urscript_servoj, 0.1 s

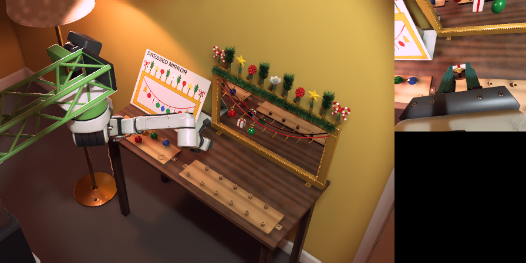R joints -48 48 91 122 -9 -97 113, 807 -104 154, 69 14 -71, 19 -98 -1, 26. Torso joints 430. Base. Camera -277 -994 1545, 55 48 -69, 66 -76 0
servoj([-0.8321, 0.8402, 1.5803, 2.1316, -0.1531, -1.6951, 1.9665])
rq_move(184)
set_torso([0.430])
set_base([0.000, 0.000, 0.0000])

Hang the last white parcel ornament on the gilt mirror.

servoj([-0.6092, 0.8452, 1.4648, 2.0173, -0.1467, -1.7023, 1.9564])
rq_move(201)
set_base([0.000, 0.000, -0.0001])
